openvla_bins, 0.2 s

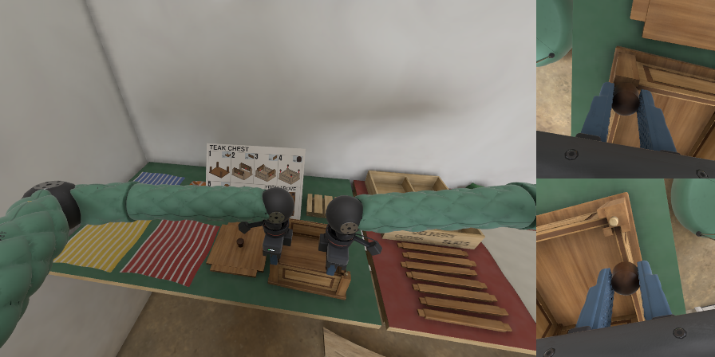R 178 250 641, 0 80 60, -22 59 -78, 25. L 21 231 671, 1 80 60, 21 -59 78, 25. Camera 723, 0 -80 -60

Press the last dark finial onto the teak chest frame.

142 128 124 128 128 128 36 127 128 128 128 128 128 0
